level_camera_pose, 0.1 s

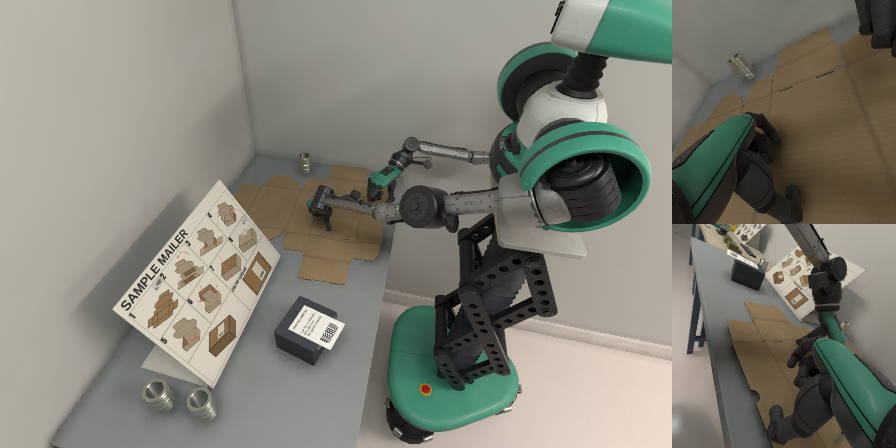R 161 825 945, -11 95 -29, -80 -26 -54, 36, tips 15 12 111, 15 82 113, 6 44 74, -10 40 66, -22 39 60. L -16 875 927, 9 99 4, 20 3 -98, 40, tips 16 -8 109, 15 -82 112, 6 -43 74, -10 -40 66, -22 -39 60. Base. Camera 878, 1 69 72, 100 -2 0
R540706486489595471420474446036t500500500i500500500m500500500r500500500l500500500 L496719482509599504520503402040t500500500i500500500m500500500r500500500l500500500 B500500500

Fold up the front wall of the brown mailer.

R542712487490595470421474445035t499500500i500499501 L497721480510599503520501402050t498504501i499489504
